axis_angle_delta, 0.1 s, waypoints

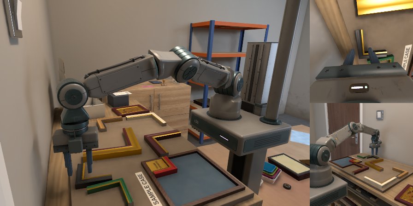R 745 176 56, 0 -1 -100, -99 14 0, 42. Base. Camera 758 713 404, -39 -87 -28, -91 41 2

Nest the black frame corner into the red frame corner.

position: 0.0 0.0 -1.2; rotation: -0.21 0.26 0.94 0.6
base: 0.1 0.0 0.0
